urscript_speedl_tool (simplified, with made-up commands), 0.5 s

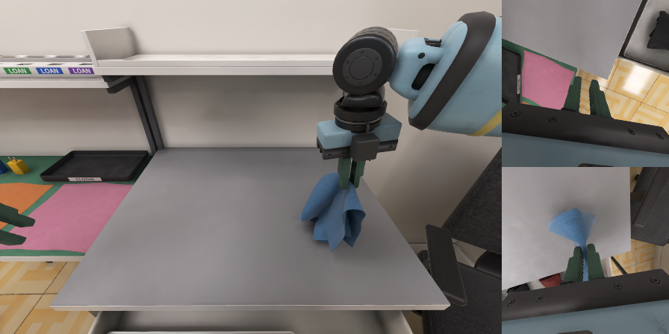R 186 251 301, 17 99 0, 99 -17 -1, 9. L -334 244 184, 8 94 34, 7 33 -94, 15. Base. Head 0 36. Camera 541, 0 59 81, 100 0 0

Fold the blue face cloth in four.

right: speedl(in_tool([-0.031, 0.017, -0.004, 0.00, 0.00, 0.00]), a=5)
right: rq_move(243)
left: speedl(in_tool([0.000, 0.000, 0.000, 0.00, 0.00, 0.00]), a=5)
left: rq_move(220)
set_base([0.000, 0.000, 0.000])
set_head([0.00, 0.00])
